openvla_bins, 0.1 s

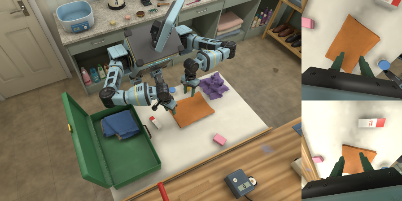R 123 66 1280, 28 56 78, -73 -40 55, 46. L 252 -48 1357, 6 77 64, -74 -40 55, 46. Base. Camera 1240, -3 -58 -81

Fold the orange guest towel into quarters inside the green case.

130 131 127 129 122 120 107 124 128 130 128 121 120 106 128 128 128
